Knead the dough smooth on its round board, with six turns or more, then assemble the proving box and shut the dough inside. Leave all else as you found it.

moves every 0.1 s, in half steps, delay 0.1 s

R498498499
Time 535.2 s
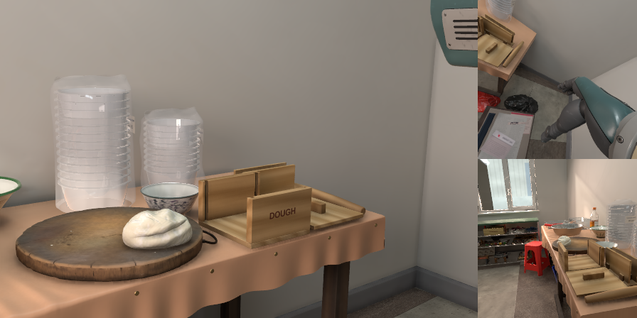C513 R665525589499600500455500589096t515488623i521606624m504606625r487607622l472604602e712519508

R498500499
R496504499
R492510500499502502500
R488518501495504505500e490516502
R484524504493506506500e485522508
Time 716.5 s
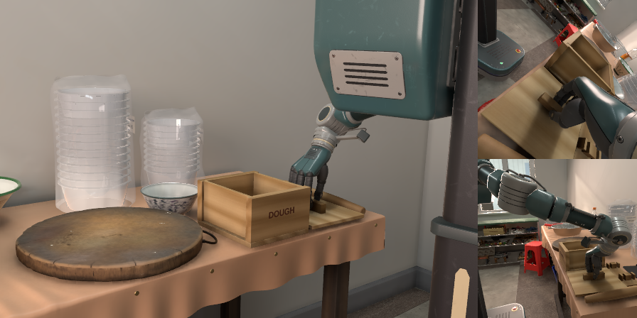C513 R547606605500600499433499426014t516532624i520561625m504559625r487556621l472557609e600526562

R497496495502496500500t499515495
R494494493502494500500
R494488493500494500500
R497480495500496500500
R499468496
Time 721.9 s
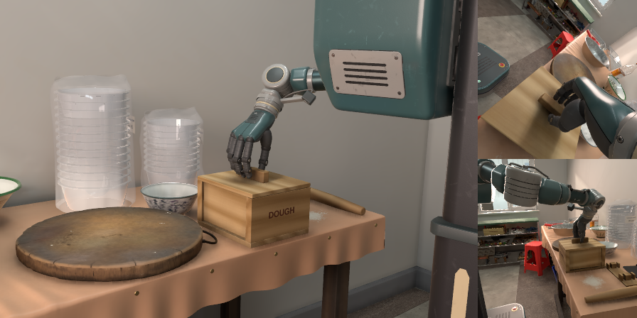C513 R510580577500600500435500424038t515520624i521574625m504572626r487572622l472572610e597521565

Rr500506500l501507499
hold
hold
hold
hold
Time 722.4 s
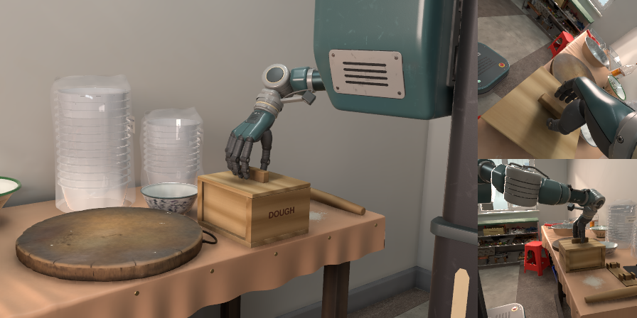C513 R510580577500600500435500424051t514514624i521579625m504580626r487580622l473582609e597521565

hold
R499492496
R499480496
R503466497
R507450494
R520440487
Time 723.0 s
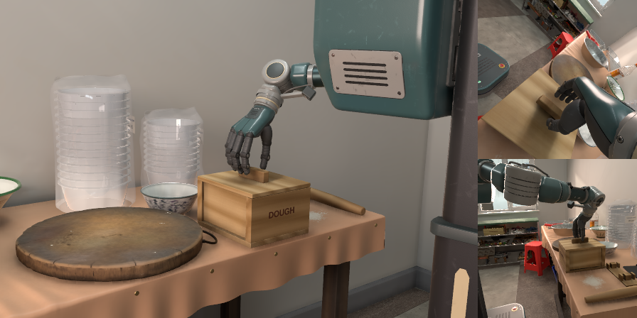C513 R510575576500600500435500424051t514514624i521579625m504580626r487580622l473582609e599519566

R536434477
R545438475
R543448475
R528468481
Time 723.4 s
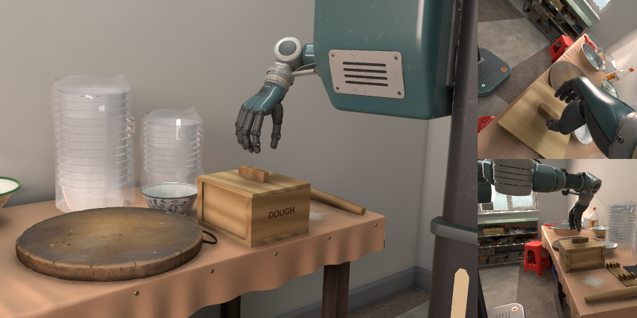C513 R518562572500600500435500424051t514514624i521579625m504580626r487580622l473582609e609512565

R512486491
hold
hold
R499500496
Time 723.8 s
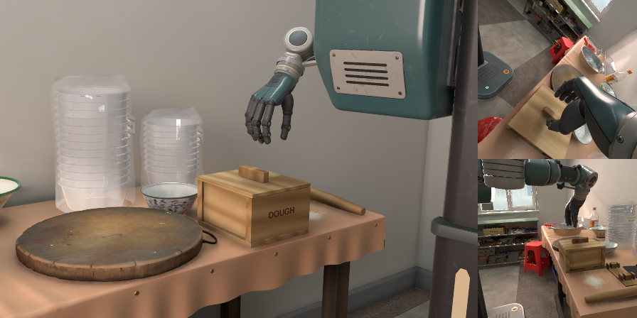C513 R521559571500600500435500424051t514514624i521579625m504580626r487580622l473582609e611511565

hold
hold
hold
hold
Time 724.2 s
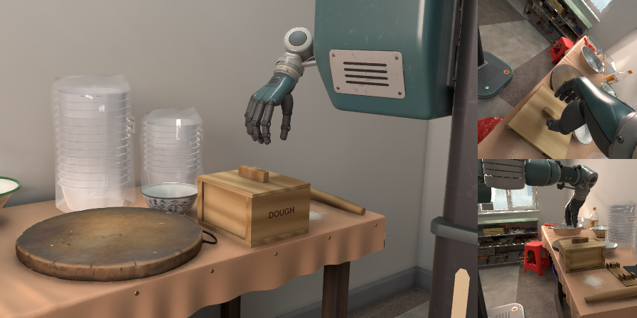C513 R521559571500600500435500424051t514514624i521579625m504580626r487580622l473582609e611511565

hold
hold
hold
hold
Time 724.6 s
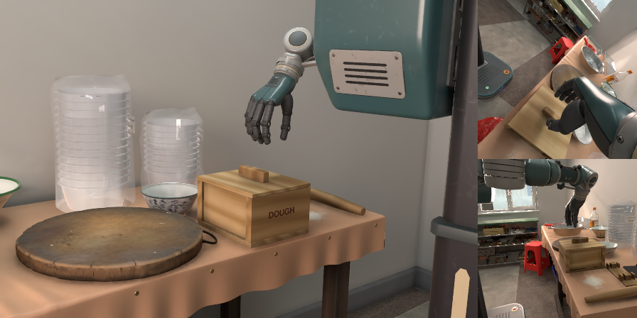C513 R521559571500600500435500424051t514514624i521579625m504580626r487580622l473582609e611511565

done
